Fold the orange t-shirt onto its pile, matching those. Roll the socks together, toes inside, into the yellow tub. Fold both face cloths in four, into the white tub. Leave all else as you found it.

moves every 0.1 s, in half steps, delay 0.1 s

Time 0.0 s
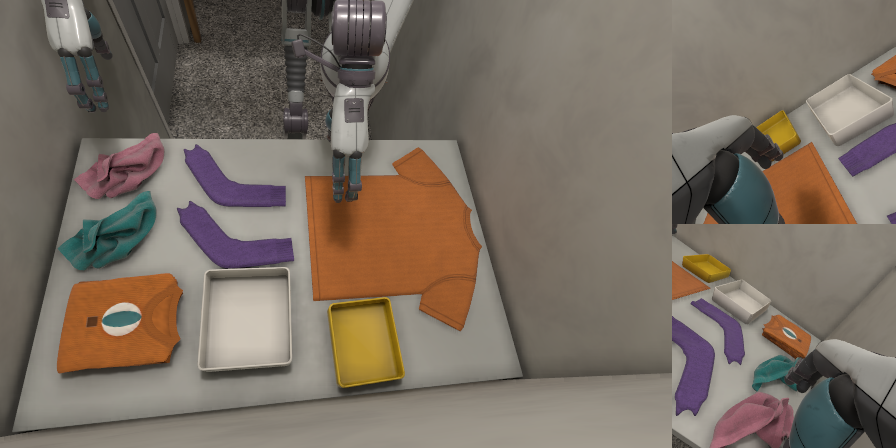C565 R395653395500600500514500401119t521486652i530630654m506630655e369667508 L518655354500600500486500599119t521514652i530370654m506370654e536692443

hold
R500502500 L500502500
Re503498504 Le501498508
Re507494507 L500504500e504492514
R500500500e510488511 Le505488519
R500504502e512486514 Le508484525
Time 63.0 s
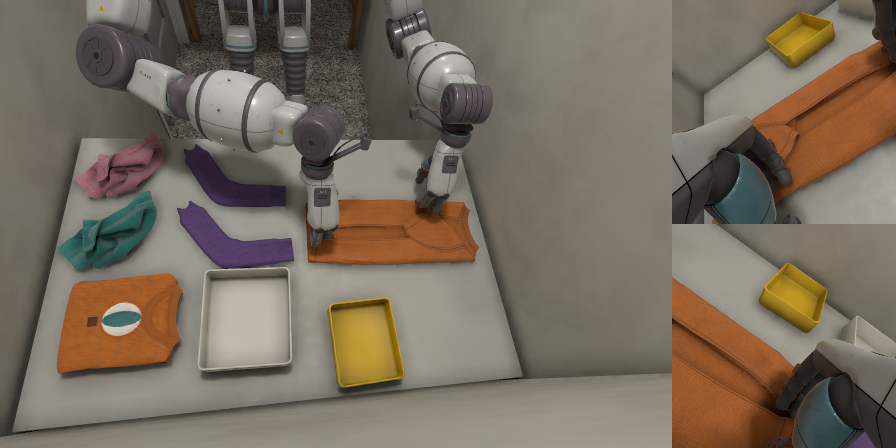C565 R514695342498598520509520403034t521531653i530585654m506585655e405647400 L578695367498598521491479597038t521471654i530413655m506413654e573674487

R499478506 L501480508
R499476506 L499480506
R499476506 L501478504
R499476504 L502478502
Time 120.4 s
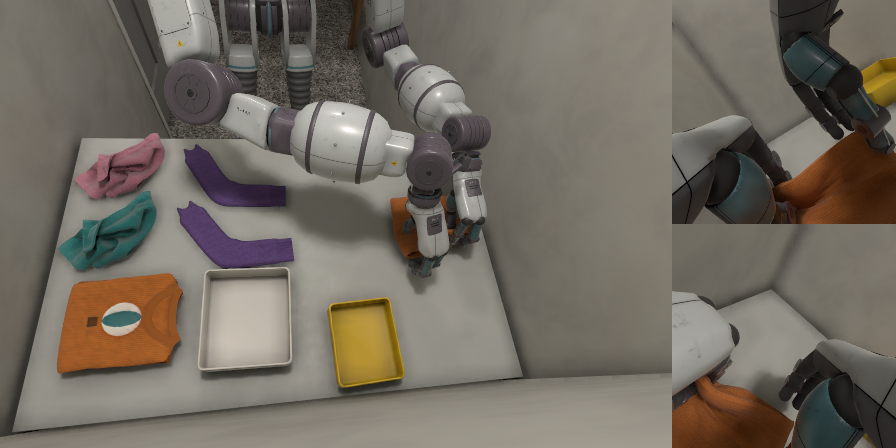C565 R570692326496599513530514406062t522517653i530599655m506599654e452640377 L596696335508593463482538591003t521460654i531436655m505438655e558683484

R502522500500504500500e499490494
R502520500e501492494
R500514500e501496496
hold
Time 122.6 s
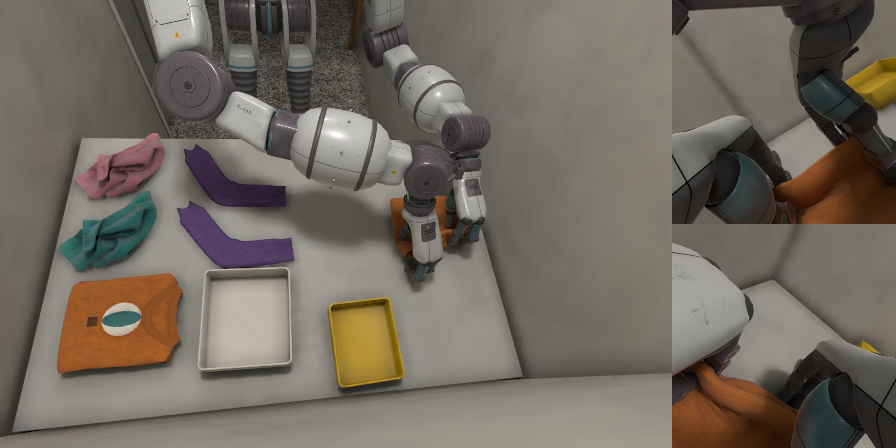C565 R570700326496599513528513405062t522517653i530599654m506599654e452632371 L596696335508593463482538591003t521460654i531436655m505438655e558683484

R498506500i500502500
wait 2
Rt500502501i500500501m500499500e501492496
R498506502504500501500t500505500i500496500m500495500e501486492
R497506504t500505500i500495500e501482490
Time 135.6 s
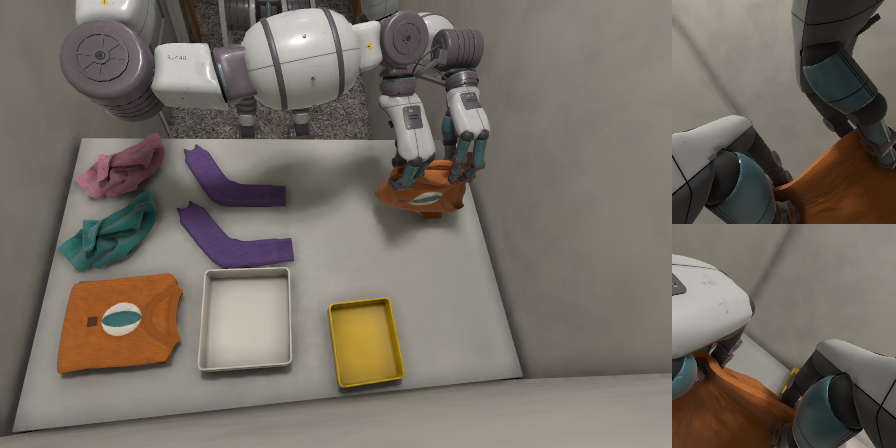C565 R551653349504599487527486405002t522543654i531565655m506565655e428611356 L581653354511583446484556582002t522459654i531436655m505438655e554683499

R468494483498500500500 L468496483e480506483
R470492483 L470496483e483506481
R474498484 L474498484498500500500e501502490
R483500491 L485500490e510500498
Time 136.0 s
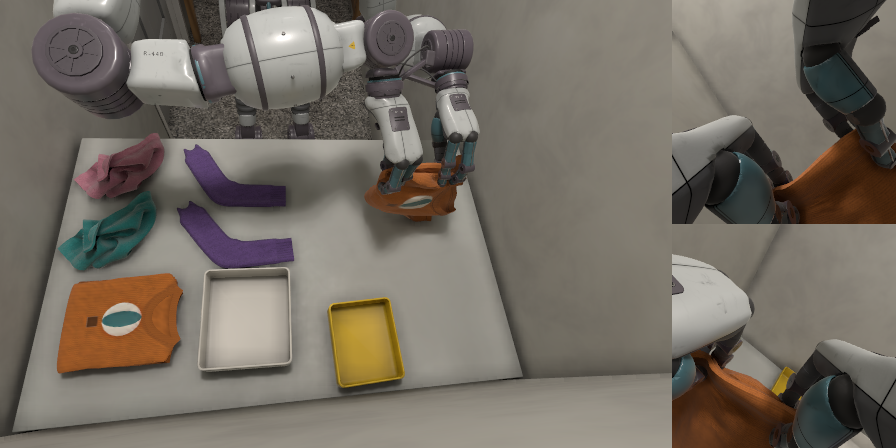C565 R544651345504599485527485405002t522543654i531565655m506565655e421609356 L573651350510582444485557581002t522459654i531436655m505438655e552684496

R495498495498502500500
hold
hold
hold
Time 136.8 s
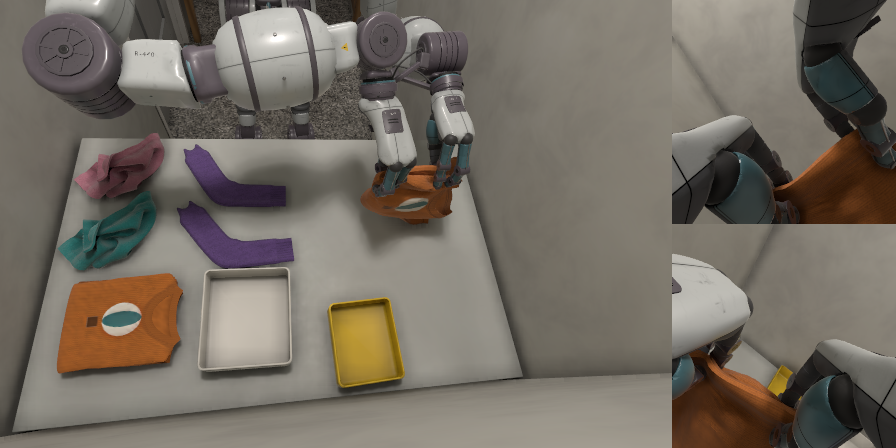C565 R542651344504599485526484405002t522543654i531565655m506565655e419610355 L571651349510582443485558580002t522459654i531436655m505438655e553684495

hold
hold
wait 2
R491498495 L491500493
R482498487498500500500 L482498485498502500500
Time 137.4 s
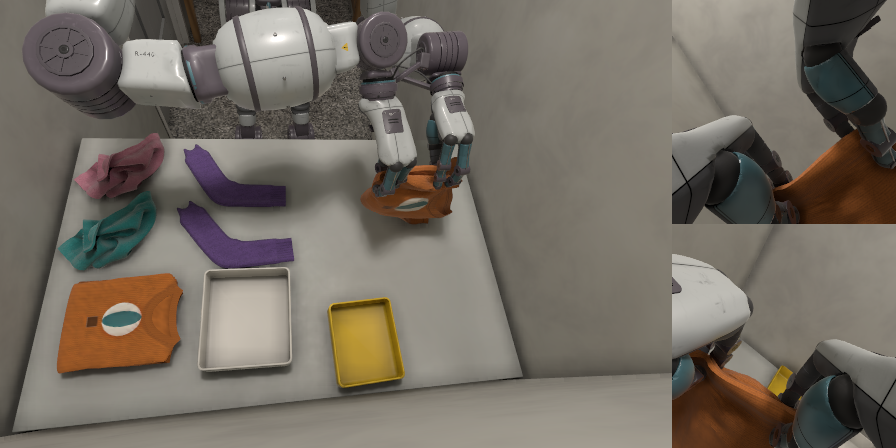C565 R542651344504599485526484405002t522543654i531565655m506565655e419610355 L571651349510582443485558580002t522459654i531436655m505438655e553684495

R471496477496500499500 L471496477496502499500e504500488
R466496473496500497500 L466496473496502497500e516496488
R459494465494500497500 L460496468494502497500e503500480
R453494463494500497500 L455496463492502499500e502502476
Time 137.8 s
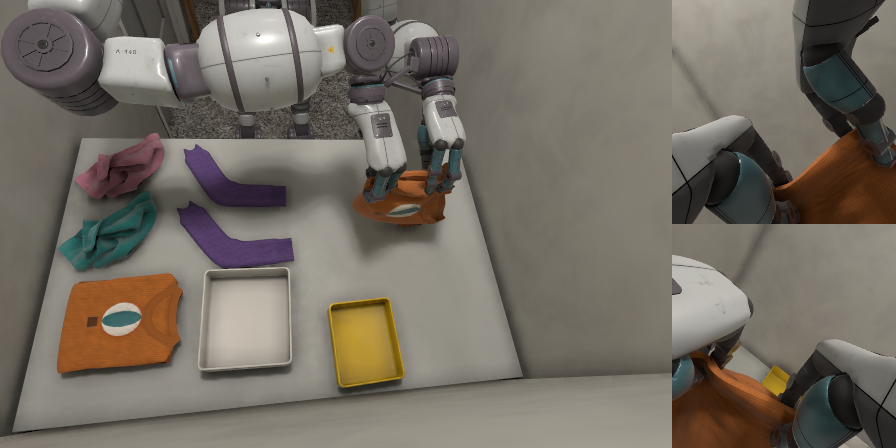C565 R536650339505598483526482405002t522543654i531565655m506565655e413609355 L565651344510580442486559579002t522459654i531436655m505438655e553684493

R447496460494502499500 L450496458492502499500e506500473
R448494458492502499500 L450494458492502499500e497502469
R455494463 L457492463494502499500e482504469
R462500470496500499500 L462500470496502499500e491502476
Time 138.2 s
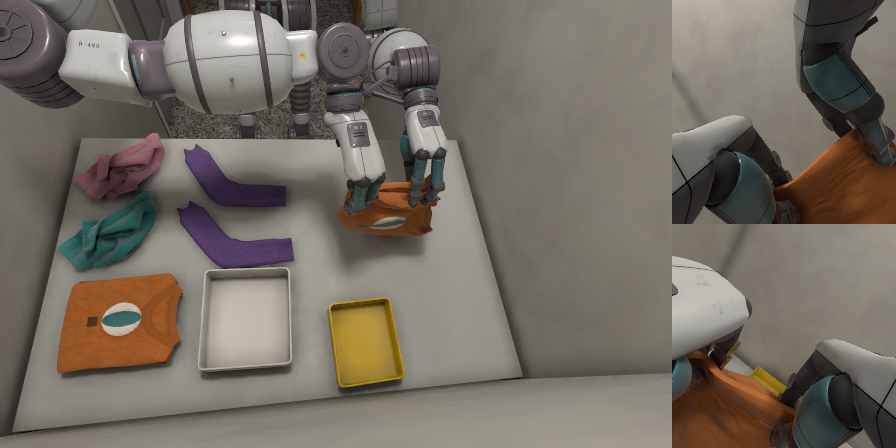C565 R526649330505597478524477406002t522543654i531565655m506565655e402606356 L555649335510577437488564576002t522459654i531436655m505438655e553684487

R469494477496500497500 L469494475494502499500e509498481
R476496482496500497500 L478498483e514496488
L489500492e509498495
hold
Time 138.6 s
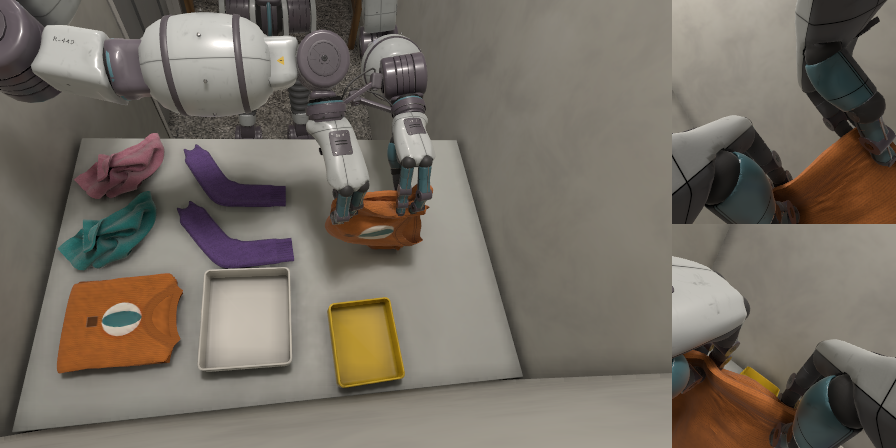C565 R521649326507597476524475406001t522543654i531565655m506565655e394606357 L550649331510576436488565575002t522459654i531436655m505438655e553684483

R500500500
L502502500
hold
hold
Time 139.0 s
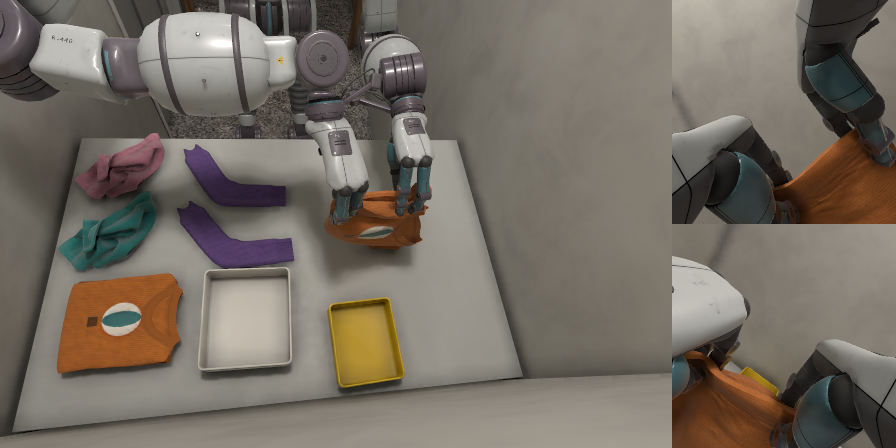C565 R520649326507597475524475406001t522543654i531565655m506565655e394605357 L549649330509576435489565575002t522459654i531436655m505438655e553684482

hold
Re501518506
Re502548516
Re504574527
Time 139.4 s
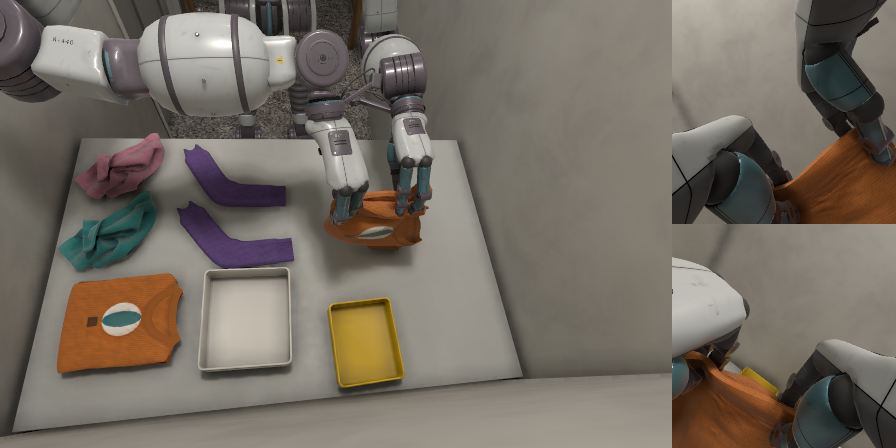C565 R520649326507597475524475406001t522543654i531565655m506565655e394606358 L549649330509576435489565575002t522459654i531436655m505438655e553684482

R500500500e507582533
Re510580538
Re514578541
R500502502e518578543
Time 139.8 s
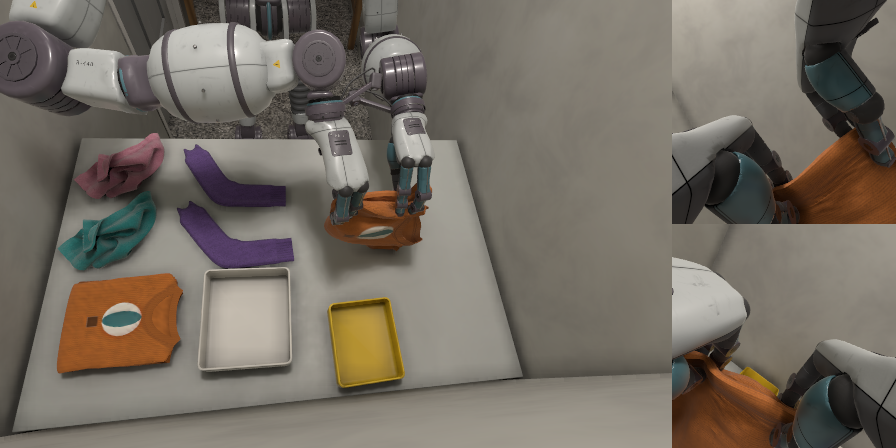C565 R520648326507597476524475406001t522543654i531565655m506565655e395622364 L549649330509576435489565575002t522459654i531436655m505438655e554684482

Re522578544
Re525576546
Re529572549
Re533570551
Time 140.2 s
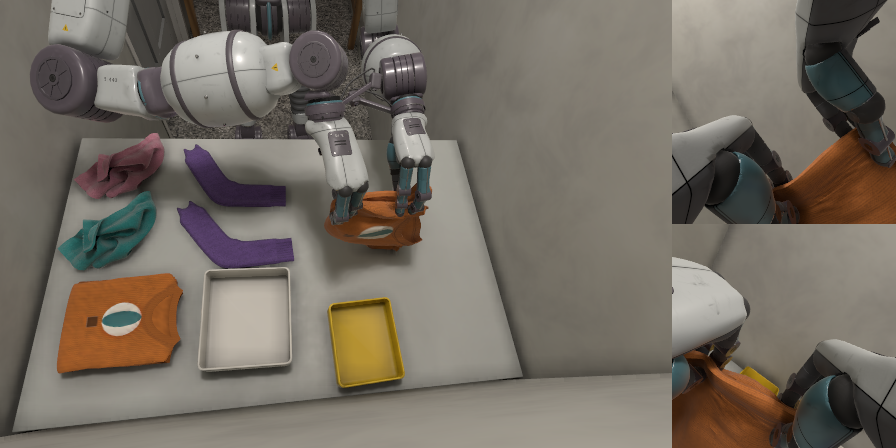C565 R520649326507597476524475406001t522543654i531565655m506565655e399637373 L549649330509576435489565575002t522459654i531436655m505438655e554684482

Re537568552
R502502502e540566555
R502500502498500502500e542562557
Re546558559
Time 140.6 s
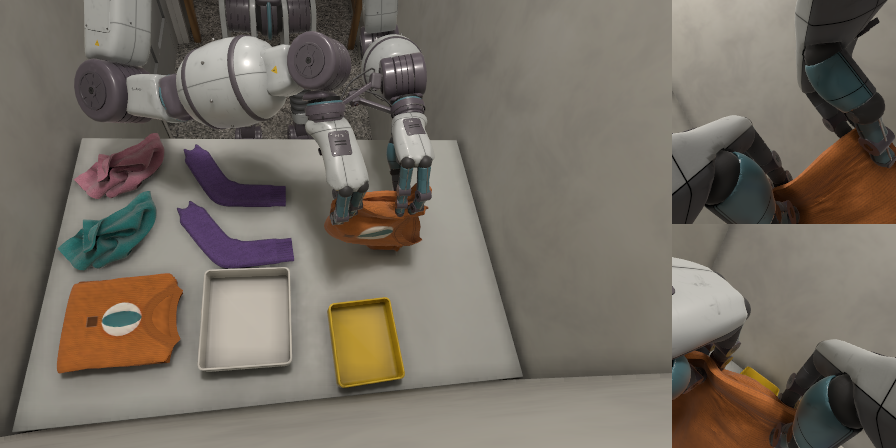C565 R520649326507597476524475406001t522543654i531565655m506565655e407652384 L549649330509576435489565575002t522459654i531436655m505438655e554684482

Re550558560
Re553554563
Re555550563
Re559544564
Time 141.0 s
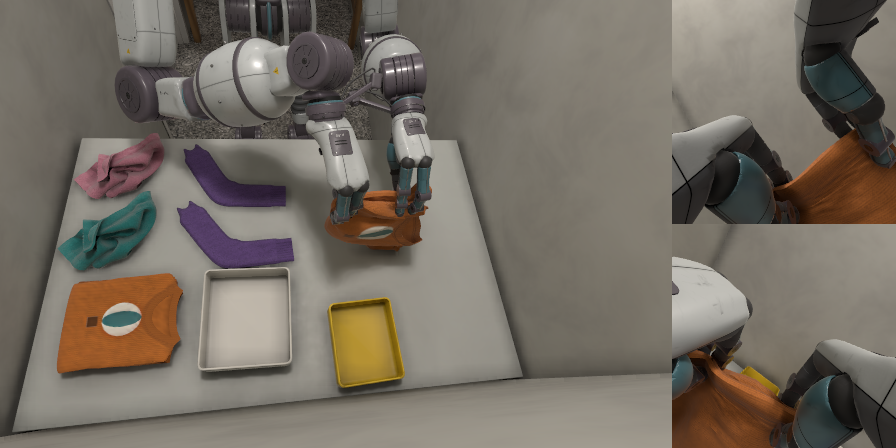C565 R520649326506597476524475406001t522543654i531565655m506565655e417663396 L549649330509576435489565575002t522459654i531436655m505438655e553684482

Re563542566
Re567538567
R502500500e560528560
Re535516536
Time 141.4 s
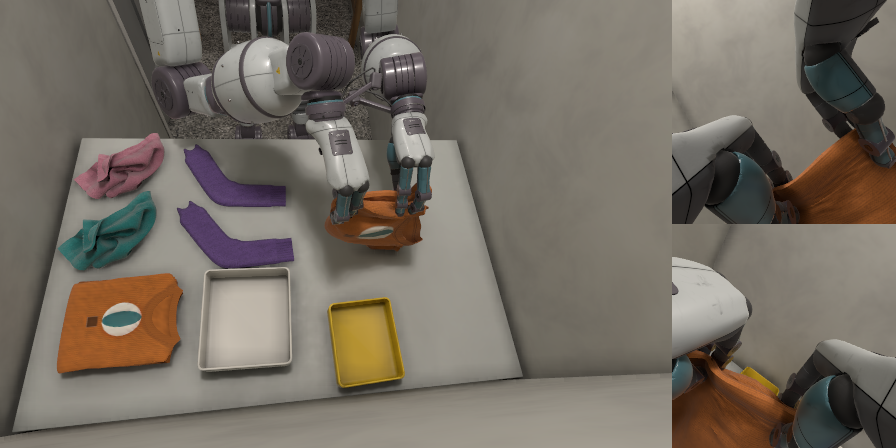C565 R520649326507597475524475406001t522543654i531565655m506565655e430672409 L549649330509576435489565575002t522459654i531436655m505438655e554684482

hold
hold
R498500500
hold
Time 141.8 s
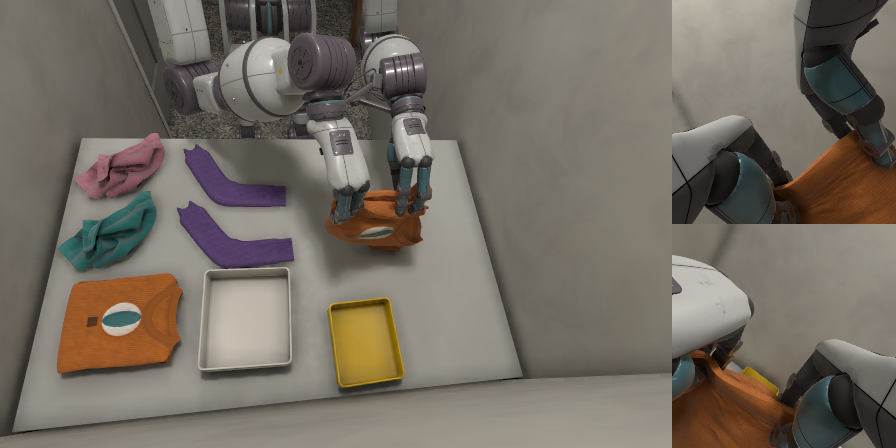C565 R520649326506597475524474406001t522543654i531565655m506565655e434674414 L549649330509576435489565575002t522459654i531436655m505438655e554684482

hold
hold
hold
hold
hold
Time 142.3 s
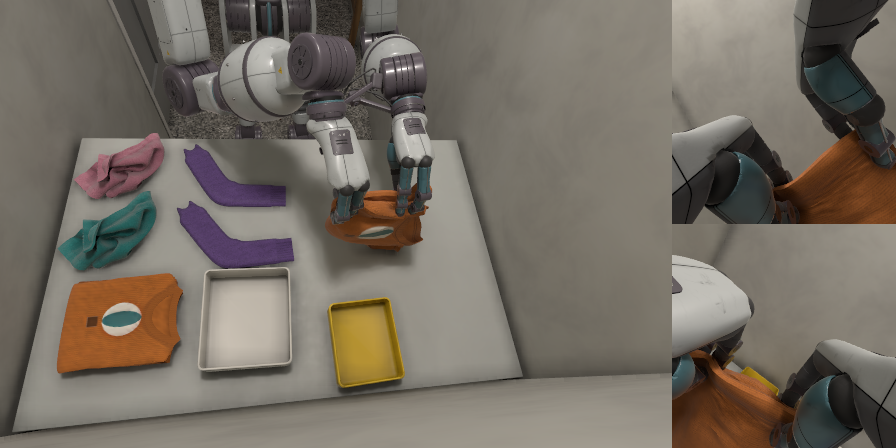C565 R520649326506597475524474406001t522543654i531565655m506565655e434674414 L549649330509576435489565575002t522459654i531436655m505438655e554684482

hold
hold
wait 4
R498500500 L498500500
R490498497e485496492 L490498497
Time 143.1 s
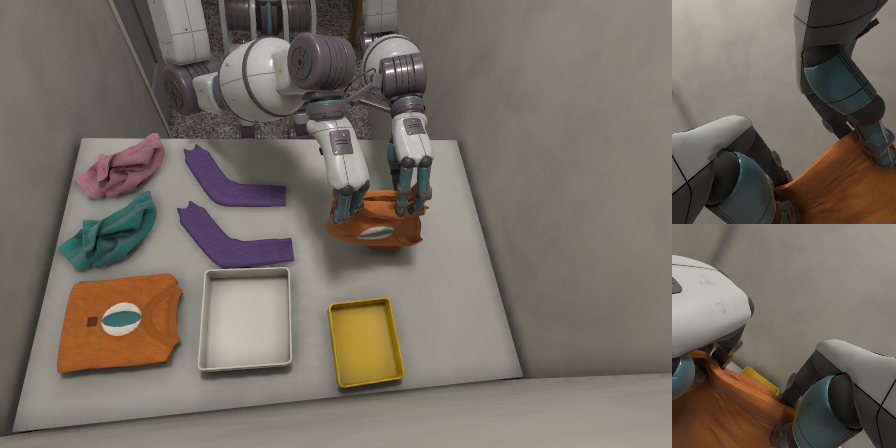C565 R520649326506597475524474406001t522543654i531565655m506565655e434674414 L549649330509576435489565575002t522459654i531436655m505438655e553684482

R481498493e468492481 L481498493
R473496490e452486469 L474496488500502498500
R469498489e443484463 L470498487e506498485
R468496487500502498500e438478458 L470496487e521494483
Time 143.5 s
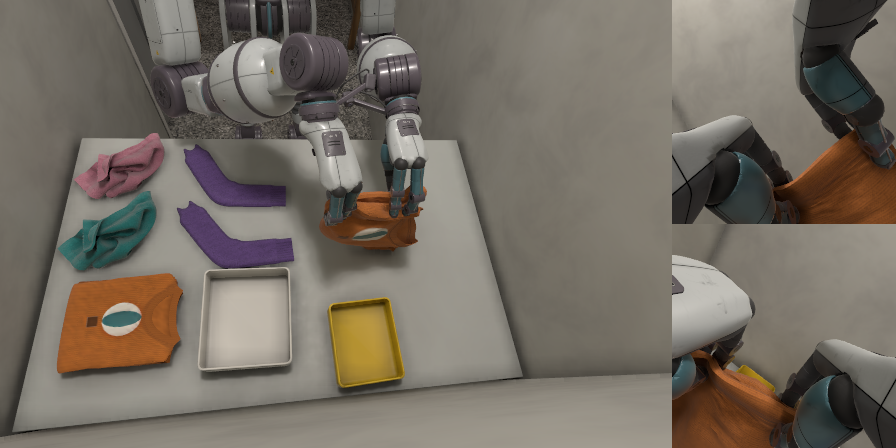C565 R517649325506597475524474406001t522543654i531565655m506565655e428672410 L546649329509576435489565575002t522459654i531436655m505438655e551684480

R466496485e434474458 L468498487e511496481
R460496484502502500500e433474462 L462498484500502502500
R454494483e445480476 L456494483e496500473
R448494480500502500500 L450494480500504500500e507496469
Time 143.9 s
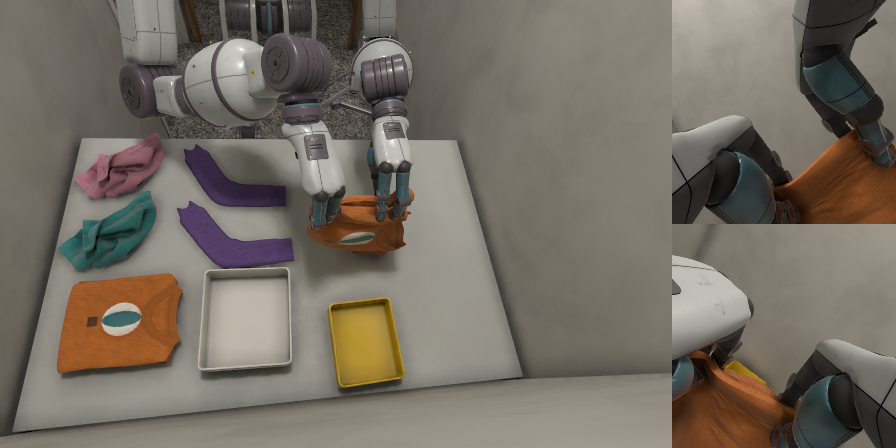C565 R509648321505597475523474406001t522543654i531565655m506565655e415667402 L538648326509576435490565575002t522459654i531436655m505438655e552684476

R446494480500502498500e474504510 L446494480e497498467
R445494477e476506515 L443494477e490498462
R439494477502502500500e469500507 L439492477500502500500e502494458
R433492474500504502500e457492502 L435490474500504500500e509490453
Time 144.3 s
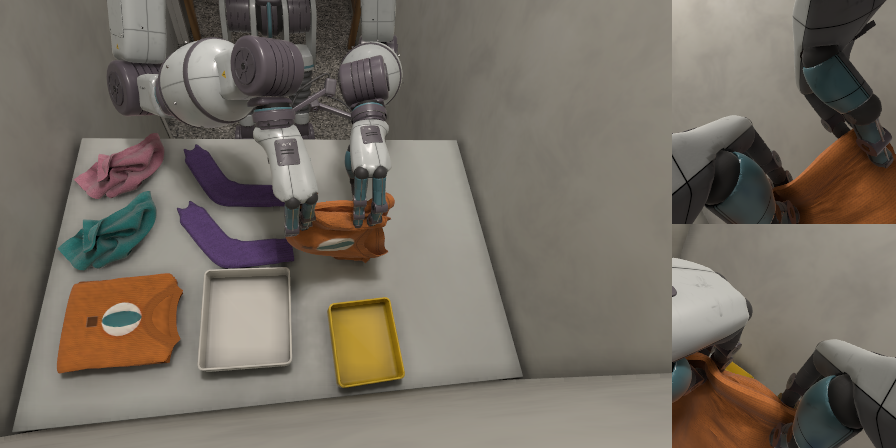C565 R498646317506597475521475406001t522543654i531565655m506565655e408667403 L527647322508576435491565575002t522459654i531436655m505438655e551684470

R431494473500504500500 L433494474e514488449
R430494471500504500500 L431494473500504500500e496492449
R429494473 L431494473e496490447
R429490473500502500500 L429490473500504500500e498486443
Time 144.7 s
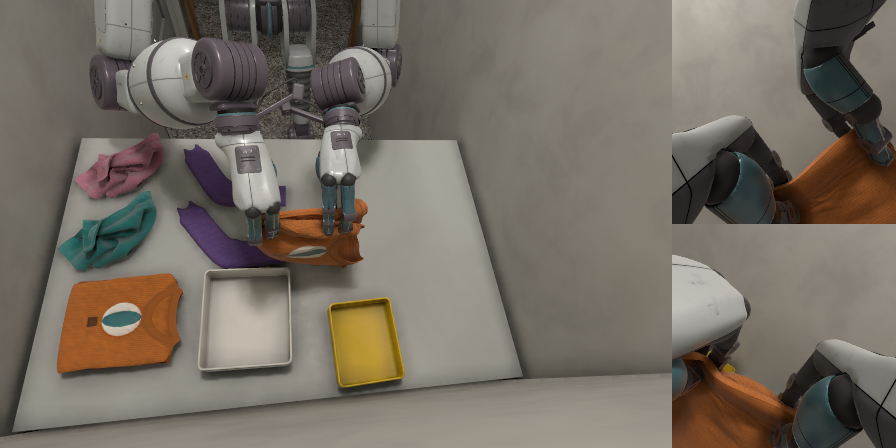C565 R484645311505597476519475405001t522543654i531565655m506565655e399666403 L513646316506576435493565576002t522459654i531436655m505438655e552682460

R431490473500504500500 L431490473500504500500e509480439
R435494474 L435494474e509480441
R437494474 L439494475502504500500e509478441
R439492475500502500500 L441490477e509476443
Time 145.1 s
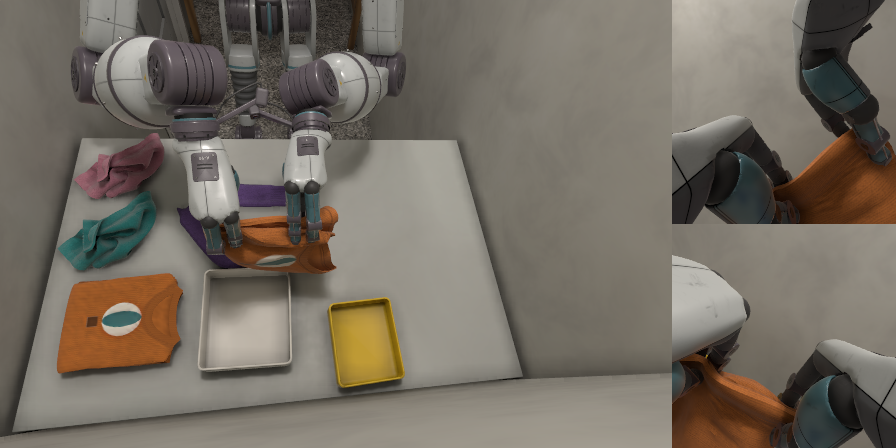C565 R470644306505597476517475405001t522543654i531565655m506565655e390664403 L499644311506576435494565576002t522459654i531436655m505438655e553679448

R443494477 L444492479e497482451
R448496480500504500500 L448496480500502500500e497482455
R454496483 L454496481500504500500e507478453
R460494484500502500500 L460492484e520472450
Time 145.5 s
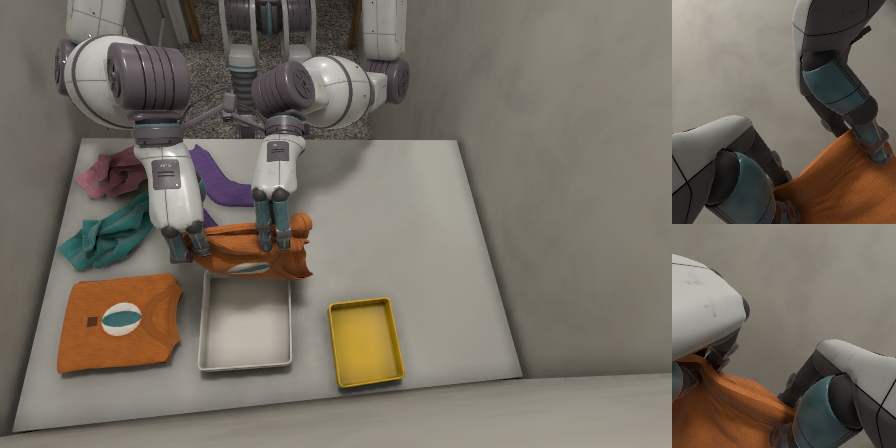C565 R460643302504597476516476404001t522543654i531565655m506565655e383661404 L489643307505577436495564577002t522459654i531436655m505438655e552675437

R464496486 L466496485e519472454
R468496487 L470496487e505480464
R469496489500502500500 L471494490500502502500e491490476
R471500492 L471500492e491492480
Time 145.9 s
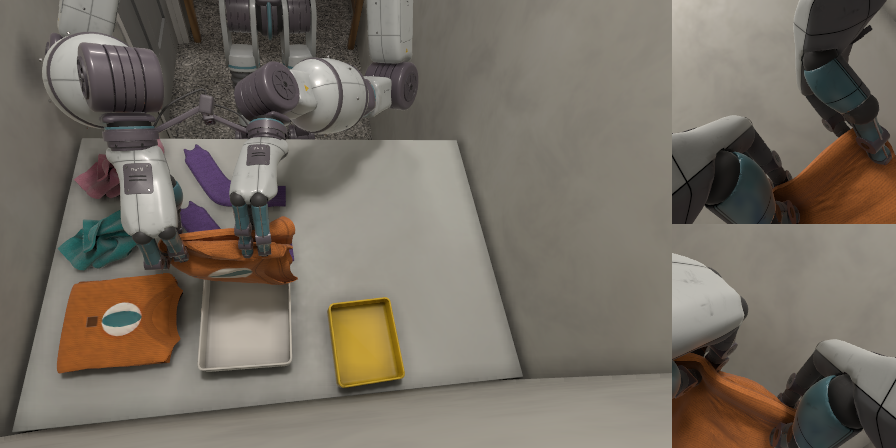C565 R452641299504597476515476404001t522543654i531565655m506565655e378659405 L481642303504576435496565576002t522459654i531435655m505438655e555669428

R475496492 L475496490500502500500e497488477
R485496494 L487494494e503488482
hold
L502500500
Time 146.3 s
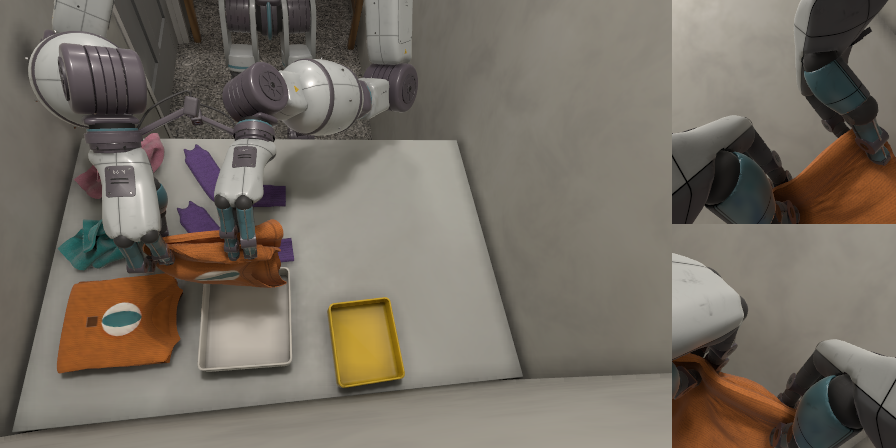C565 R447641297504597476514476404001t522543654i531565655m506565655e375658405 L476641302503577436497564577002t522459654i531436655m505438655e554668424

hold
hold
hold
hold
